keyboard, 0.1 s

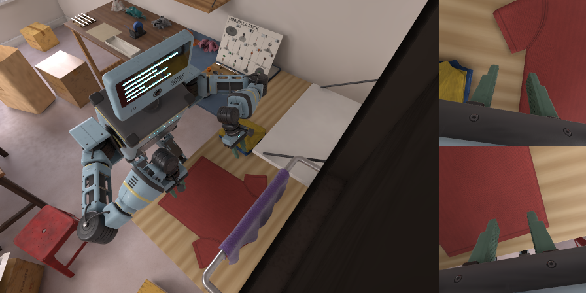R -204 911 434, 6 100 -7, -69 -1 -73, 40. L 59 915 619, 25 94 -24, -68 0 -73, 40. Base. Camera 1854, -3 81 58, 100 4 0

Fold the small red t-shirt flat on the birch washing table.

R> d8 w20 x10 L> d4 f1 s1 x10
